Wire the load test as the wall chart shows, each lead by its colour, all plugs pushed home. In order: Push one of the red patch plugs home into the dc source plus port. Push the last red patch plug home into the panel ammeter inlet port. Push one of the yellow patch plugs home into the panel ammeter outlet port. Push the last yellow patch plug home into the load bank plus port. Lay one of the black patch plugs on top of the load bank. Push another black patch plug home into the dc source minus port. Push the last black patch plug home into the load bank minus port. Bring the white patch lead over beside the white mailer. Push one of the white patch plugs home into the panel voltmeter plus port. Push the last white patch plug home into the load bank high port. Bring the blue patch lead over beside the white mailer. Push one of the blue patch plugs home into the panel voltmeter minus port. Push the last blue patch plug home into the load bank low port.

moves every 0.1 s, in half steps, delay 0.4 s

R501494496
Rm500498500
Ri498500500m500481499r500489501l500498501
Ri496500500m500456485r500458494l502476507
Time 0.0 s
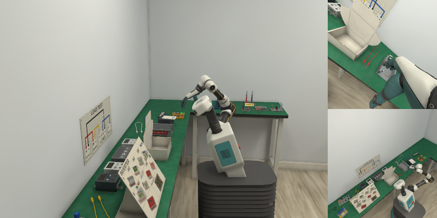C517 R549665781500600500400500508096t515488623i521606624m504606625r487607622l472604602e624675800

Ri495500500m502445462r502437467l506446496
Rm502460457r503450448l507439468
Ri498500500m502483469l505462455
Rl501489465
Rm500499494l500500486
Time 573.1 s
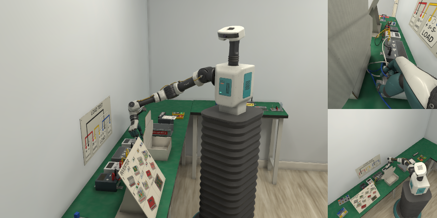C517 R458711751544587481462499408009t515530624i516564625m506543574r490540564l479539559e514635785

R498500499500500500500m499501503r500500505
R498498499
hold
Rm500501501
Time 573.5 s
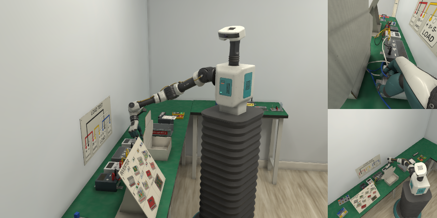C517 R458713751543588481462499408008t515530624i515563625m506543573r490540564l479539559e514636783

hold
hold
R498502499m500502501
R490488503
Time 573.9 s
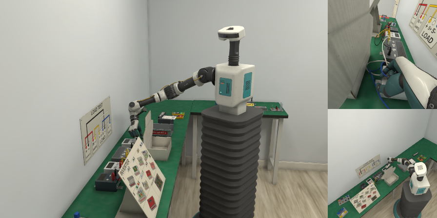C517 R457712751542589481462498407008t515530624i515563625m506543575r490540566l479539559e514635785

R480472507
R470454510r500501501
R465440513
R472430514r500500498
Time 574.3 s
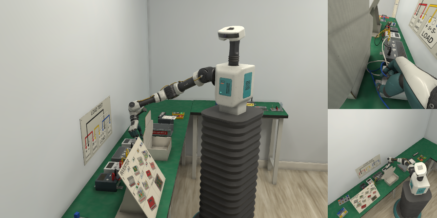C517 R457712751542588481462498407009t515530624i515563625m506544575r490540567l479539559e514635785

R483428512504502498500m500499499
R486432525514504501500r500500498
R482440539525508504500m500499499
R481460554535510504500m500499499
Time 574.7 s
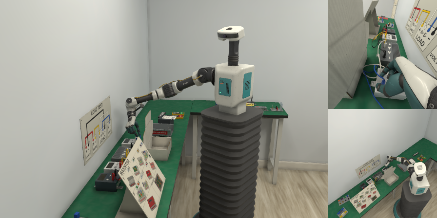C517 R452704753543588481462498408010t515530624i515564625m506545576r490540569l479539559e512632784

R480482565539512505500
R484506573544514506500
R487522579547516508500
R492534582545516510500
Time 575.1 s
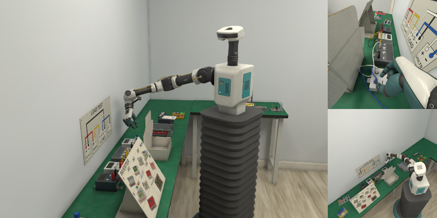C517 R448693758542590488459506409009t515530624i515563625m506544575r490540567l479539559e510621789

R494540584544516511500
R497544586546514513500
R500546586546514515500
R503546585543514520500
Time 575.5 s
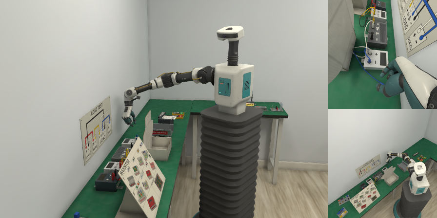C517 R443694776538591514449534421009t515530624i515563625m506544574r490540566l479539559e510614792

R501542587543514523500
R503536588540512526500
R501532587540512530500
R501524584538508536500
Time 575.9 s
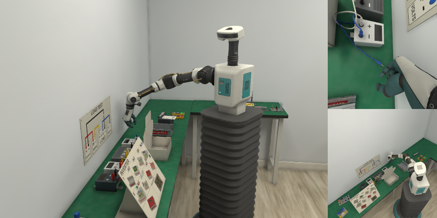C517 R441704795533586538437550440009t515530624i515563625m506544574r490540566l479539559e513617794

R499516573534504538500
R499506554529498540500
R498500539527496541500
R502498517522490540500
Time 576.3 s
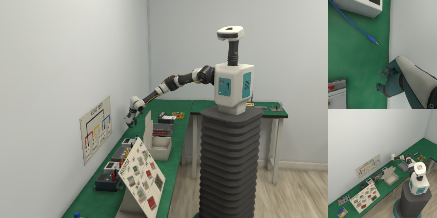C517 R440711812523579557425551459009t515530624i515563625m506544574r490540566l479539559e518621797

R503496500518486539500
R503494482514482538500
R502492471509478535500
R502492461506474532500
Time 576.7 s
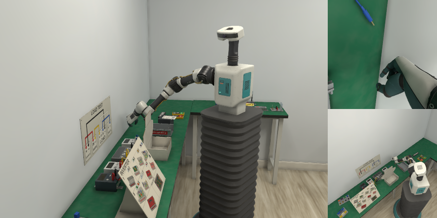C517 R438713825503569572412536469009t515530624i515563625m506544574r490540566l479539559e525625801

R499492452504468531500
R500494444501466528500
R502498436499462524500
R502502426495458519500
